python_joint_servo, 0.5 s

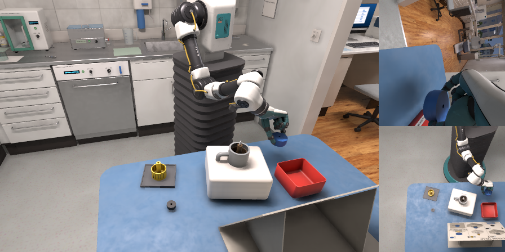R joints 27 0 94 41 -90 -97, 572 -115 112, 58 7 -81, -12 99 0, 36, tips 15 12 124, 15 81 125, 6 45 62, -10 42 56, -22 42 51. Torso joints 452. Base. Camera 969 -798 623, -69 47 -55, 55 83 2
arm.servo_j([0.473, 0.002, 1.645, 0.714, -1.574, -1.696])
arm.gripper.move(0.036)
arm.move_thumb(0.015, 0.012, 0.124)
arm.move_index(0.015, 0.081, 0.125)
arm.move_middle(0.006, 0.045, 0.062)
arm.move_ring(-0.010, 0.042, 0.056)
arm.move_little(-0.022, 0.042, 0.051)
torso.move(0.452)
base.move(0.000, 0.000, 0.000)

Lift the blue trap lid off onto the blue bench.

arm.servo_j([0.420, -0.059, 1.467, 0.672, -1.408, -1.852])
arm.gripper.move(0.020)
arm.move_thumb(0.015, 0.026, 0.123)
arm.move_index(0.016, 0.067, 0.124)
arm.move_ring(-0.011, 0.042, 0.057)
